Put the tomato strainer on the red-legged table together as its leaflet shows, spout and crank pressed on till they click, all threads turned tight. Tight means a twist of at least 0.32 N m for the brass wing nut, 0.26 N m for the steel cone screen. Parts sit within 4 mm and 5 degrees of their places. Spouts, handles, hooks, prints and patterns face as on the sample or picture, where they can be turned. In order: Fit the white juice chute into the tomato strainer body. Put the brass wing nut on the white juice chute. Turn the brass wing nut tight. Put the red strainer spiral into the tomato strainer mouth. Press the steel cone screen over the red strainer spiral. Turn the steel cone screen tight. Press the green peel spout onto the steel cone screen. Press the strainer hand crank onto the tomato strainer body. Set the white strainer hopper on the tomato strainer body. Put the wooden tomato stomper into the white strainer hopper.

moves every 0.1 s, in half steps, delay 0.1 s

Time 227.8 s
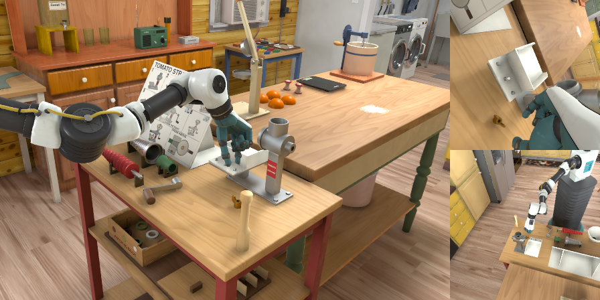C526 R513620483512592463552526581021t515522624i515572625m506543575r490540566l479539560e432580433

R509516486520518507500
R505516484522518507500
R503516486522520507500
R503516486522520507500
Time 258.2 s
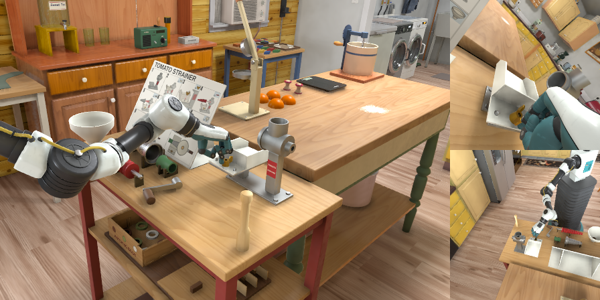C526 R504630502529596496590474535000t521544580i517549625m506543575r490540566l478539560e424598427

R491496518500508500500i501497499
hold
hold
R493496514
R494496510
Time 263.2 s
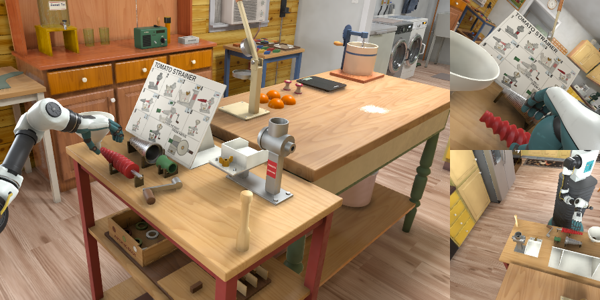C526 R414633529528593525565463566054t515512624i521581626m504581625r488582622l473584609e368633431

hold
hold
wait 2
R500498502
hold
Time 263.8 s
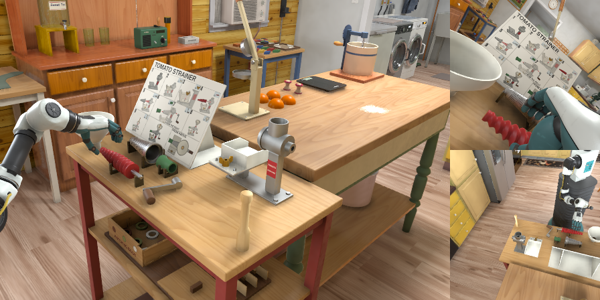C526 R414633529527593525565463566054t515512624i521581626m504581625r488582622l473584609e368633431

hold
hold
R500508502
R504520504500498498500
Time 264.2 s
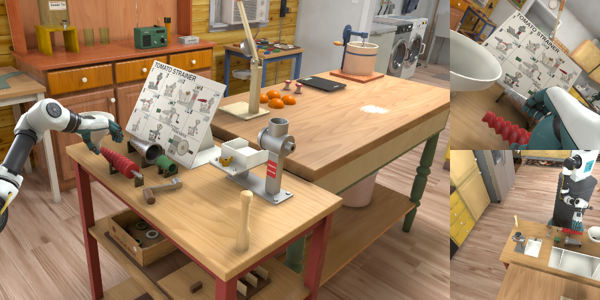C526 R414633529527593525565463566054t515512624i521581626m504581625r488582622l473584609e368633431

R506528504
R506528506
R506528506
R506524506
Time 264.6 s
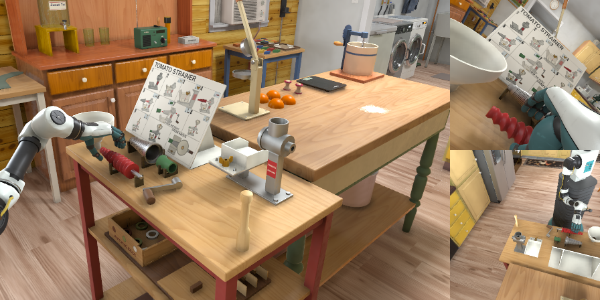C526 R416639531528593525564462567054t515512624i521581626m504581625r488582622l473584609e369633429

R504520504
R504518504t500505500i500495500m500495500r500495500l500493500
R502512504
R502506502t500505500i500494500m500495500r500495500l500494500
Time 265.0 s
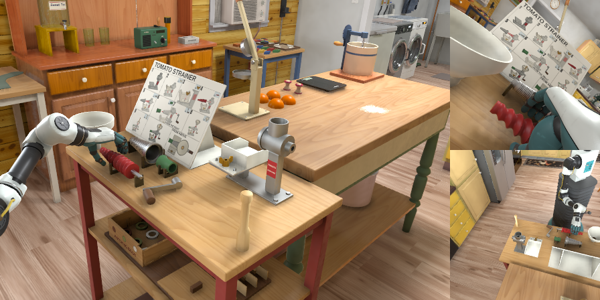C526 R417645532528593525564463567049t515515624i521579626m504579625r488580622l473580609e370633429

Rt500504500i500494500m500495500r500495500l500494500
R498498500t500504500i500494500m500495500r500495500l500494500
Rt500504500i500494500m500495500r500495500l500494500
Rt500504500i500493500m500495500r500495500l500495500
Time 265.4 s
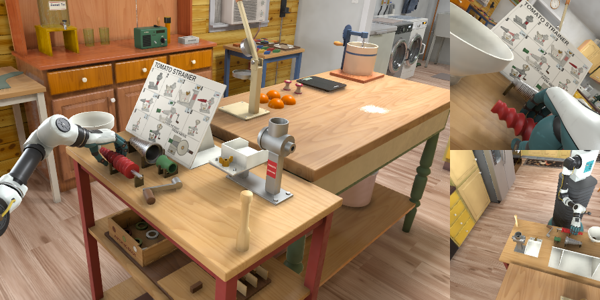C526 R417645532528593525564462567037t515520624i521571626m504572625r488574622l473572609e370633429

Rt500499500i500493500m500495500r499500500l500500501
Rt500508499i500495499m500498500r500498499l500500501
Rt502526493i499488496m500495498r500496499l500499500
Rt504541484i499480492m500491496r501494499
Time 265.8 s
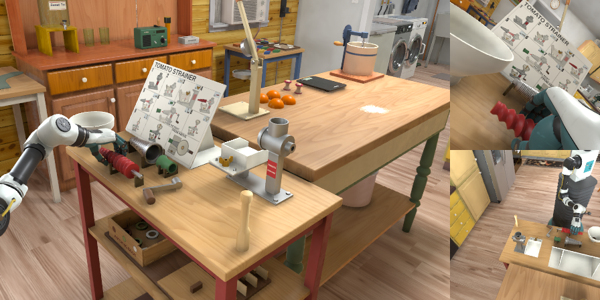C526 R417645532528593525564462567034t515520625i521568626m504570626r487572622l472571610e370633429

Rt505544481i499477491m500489495l500497499
Ri499475491m500487496r500493499
Rt504542482r500493498
Rl501496500
R498490498
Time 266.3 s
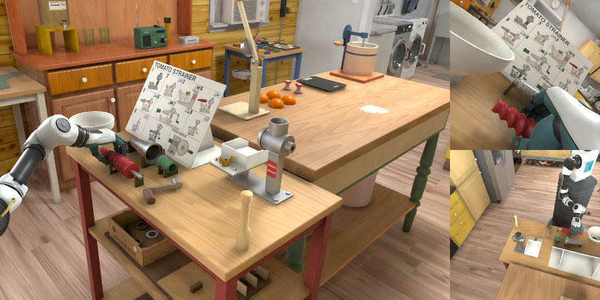C526 R417645532528593525564463567030t516523624i522567626m504570625r487572622l472571609e370633429

R498482498
R498468498
R498456500
R498452500
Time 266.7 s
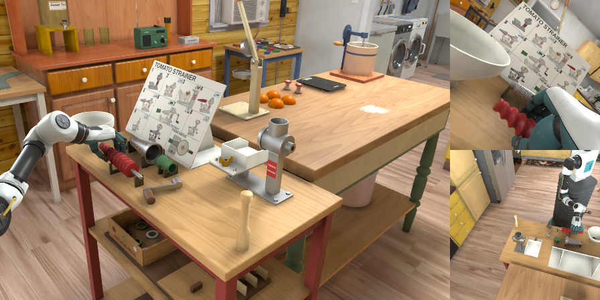C526 R417641532528593526564463567030t517523624i522567625m504569625r487571621l472569609e371633429

R496452500
R498462500
R498474498t501543481m501488495l500498500
R498486498
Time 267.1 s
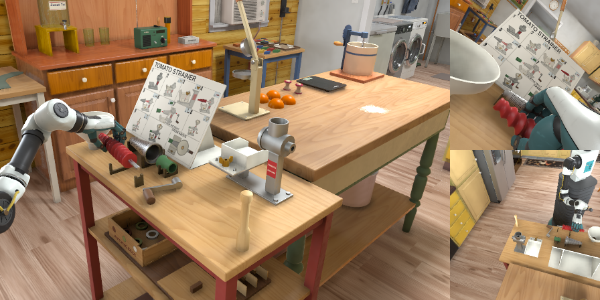C526 R417634532528593525564463567030t518523624i522567626m503569625r487571621l473568609e372632432

hold
hold
R512492500498498496500
R530488501498492490500t500543481l501497500
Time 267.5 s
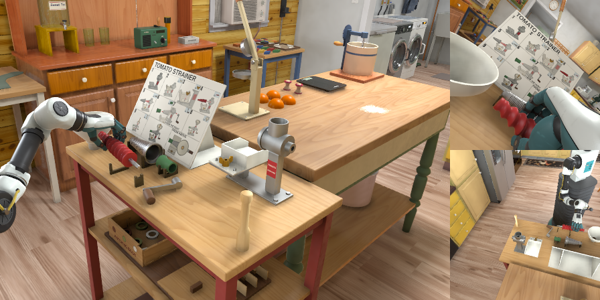C526 R417633532528593526564462567030t517523624i522567626m504569625r487571621l472568609e372632433

R558480502497486484500
R582474501493480480500
R596468502491478478500
R600468502491480480500
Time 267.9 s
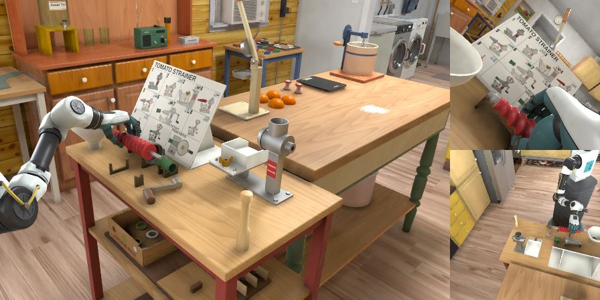C526 R432629533536590526551458575030t517523624i522567625m504569625r487571621l472567610e386628430

R600466504493484484500t499543481l502497499
R600466504493486486500
R600466504494490490500
R602466502t498543481r501495499l501499500
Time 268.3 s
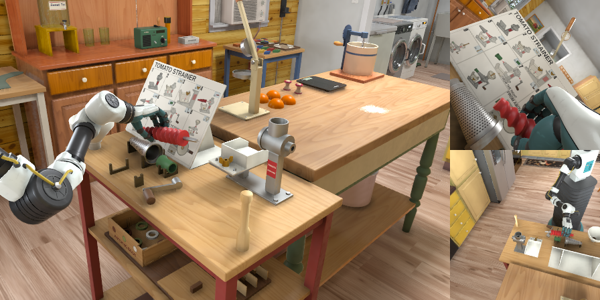C526 R455623534543587525537458583030t517523624i522567625m504569625r487570621l473567609e408615426

R604466502502498500500
R606466502506502504500
R604464502512506510500
R600466502516510513500
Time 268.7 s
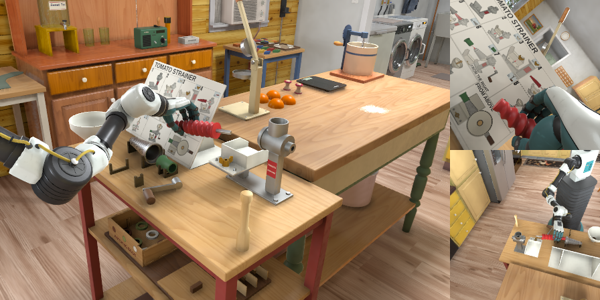C526 R478617535541587527537457582030t516523624i522567625m504569625r488571622l473569609e420603428

R588472499514510513500
R570480495512510510500
R552486492508508506500
R536492489504506500500
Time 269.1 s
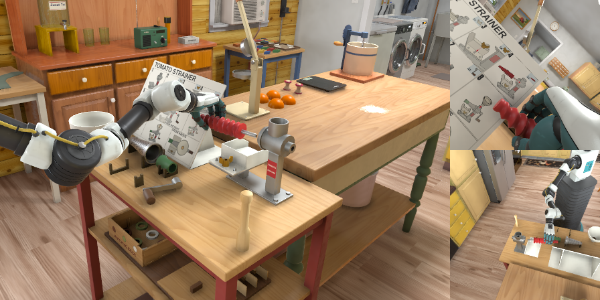C526 R496612535534588533547454575030t516523624i522567625m504569625r488571622l473569609e423596434

R529492487500506498500
R529494487500508498500
R528494489500510500500
R528496493500514500500
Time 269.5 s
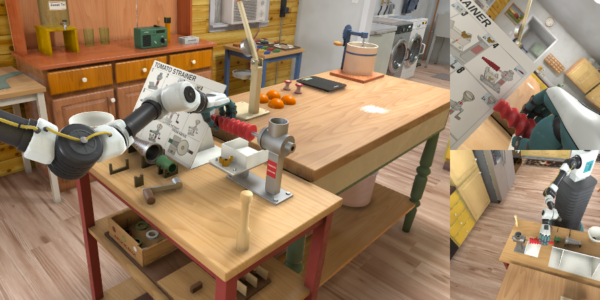C526 R503612533536588532551453572030t516523624i522567625m504569625r488571622l473569609e424594437

R528494497498518498500
R526496501498518498500
R522494495500512498500
R516494489500506498500
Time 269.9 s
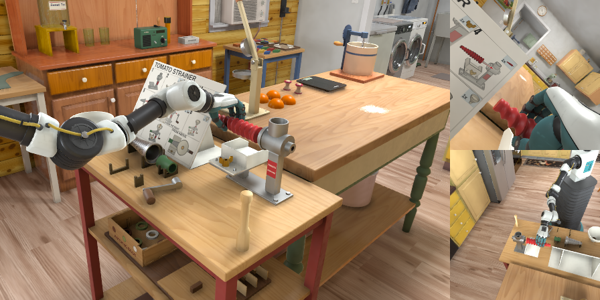C526 R510612532539588527559453566030t516523624i522567625m504569625r488571622l473569609e422593445

hold
hold
R496494498
R496494498
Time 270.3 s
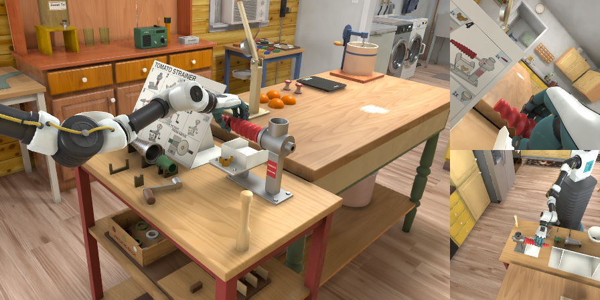C526 R512612531540588527560453565030t516523624i522567625m504569625r488571622l473569609e422592446

Rt498543481r501494499
hold
hold
R496492494
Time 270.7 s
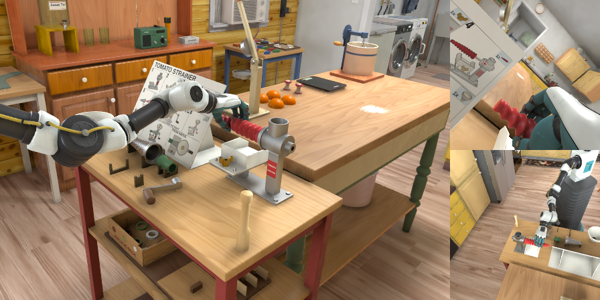C526 R512612531540588527560453565030t515523624i522567625m504569625r488572622l472569610e422592446

hold
hold
hold
R498496496500502500500
R502496492
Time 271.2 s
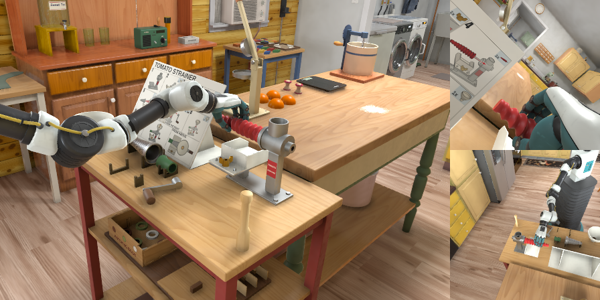C526 R513612531540588527560453565030t515523624i522567625m504569625r488572622l472569610e422592446

R507496486498502500500
R511494480
R515494477
R521494471
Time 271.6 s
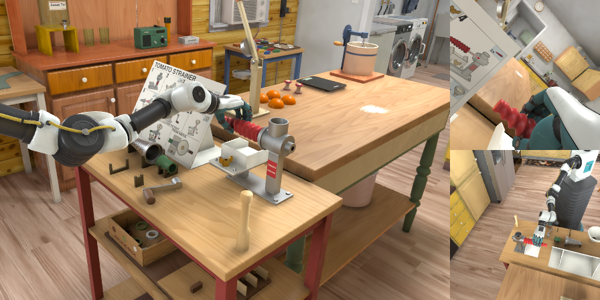C526 R515612528540588525561454565030t515523624i522567625m504569625r488572622l473569610e423591445

R523494467
R523494465
R523494467
R523494467
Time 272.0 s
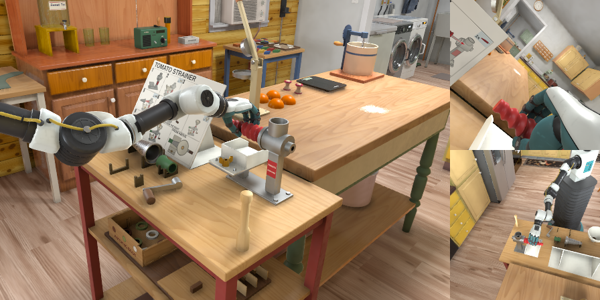C526 R521612522540588526561454565030t515523624i522567625m504569625r488572622l473569610e425589442

R519494471
R517494473
R511494480
R507494484
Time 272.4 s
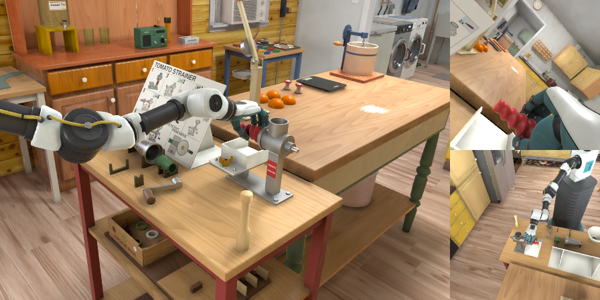C526 R526612517540588526561454565030t515523624i522567625m504569625r488572622l473569610e427586441

R502494488
R498494492
R498494494
Rt500543481r500492498l499497499
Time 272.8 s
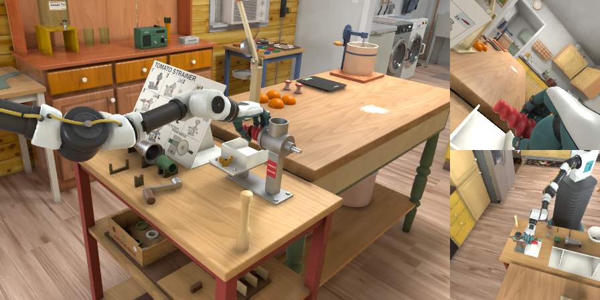C526 R527612515540588526560454565030t515523624i522567625m504569625r488572622l474570609e427585441

hold
hold
R496494496t499523494i499488497m501494498r501496499l500499500
Rt499500500i500499500m500499500r501500500l500500501
R494496496t500498500i500502500m500502500r500503500l500502501
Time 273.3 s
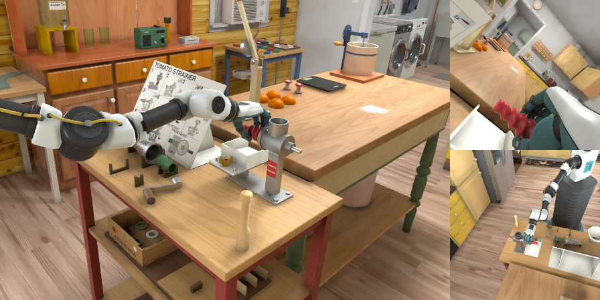C526 R527612516540588526561454565031t515522624i521567625m504569625r488571622l474569609e427585441

R494496498t500497499i500504500m500504500r500505500l499505500
Rt500492499i500511500m500511500r500510500l498511500
Rt500490500i500513500m500512500l498513500
Rt500494500i500509500m500506500r500504500l499510499
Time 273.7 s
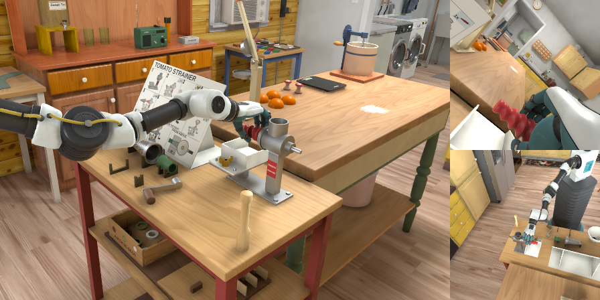C526 R527612515540588525561454565041t515517624i521572626m504574625r488577622l474575609e427585441

Rt500499501i500503500l500504500
Rt500502500l499500500
Rl500499500
hold
R494494496
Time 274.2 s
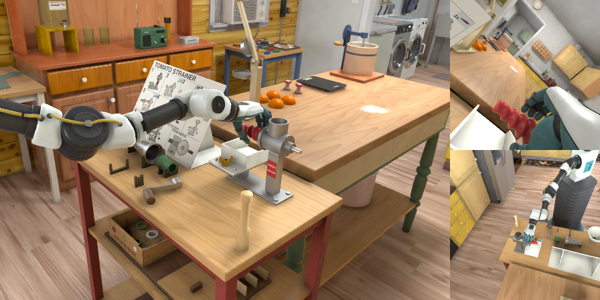C526 R527612516540588525561454565053t515513624i522581626m504581625r488581622l473583609e427585441

R490486494
R486474489
R479458485
R473448483
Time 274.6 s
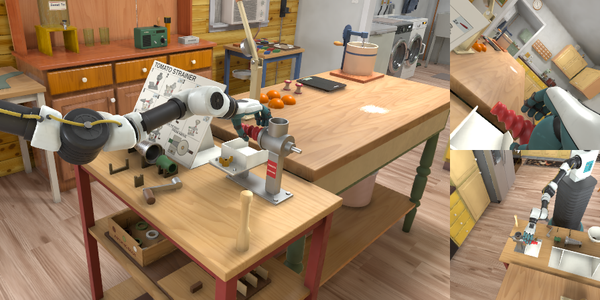C526 R526609515540588525561454565052t515513624i522581626m504580625r488581622l473583609e428585438

R475452485
R480464489
R486480493
hold
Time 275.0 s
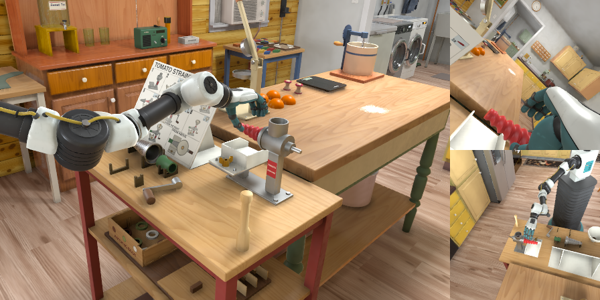C526 R522601512541588525561453565052t515513624i522581626m504580625r488581622l473583609e432582428

hold
hold
R496494498
R494494498t500495500i499505500m500505500r500505500l500502501
R482498501
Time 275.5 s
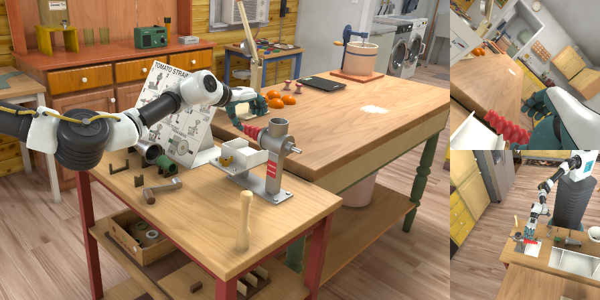C526 R522601512540588525561454565053t515513624i522581626m504581625r488581622l473583609e432581426

R466502509502500500500t500496500l500502500
R439508518l500503499
R415512525502498498500
R399514530504496498500l500502500
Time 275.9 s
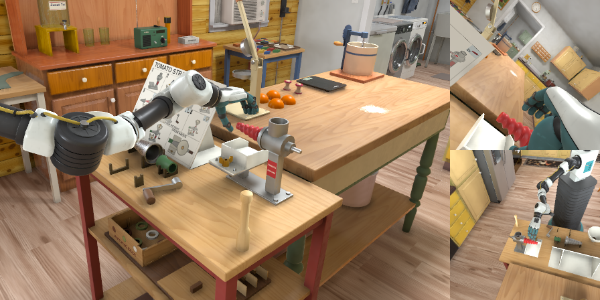C526 R513602515540588526560453564062t515508624i521585626m504585625r488586622l473587609e433581422

R395514534
R397518534504496500500
R397522536504496500500
R399524534
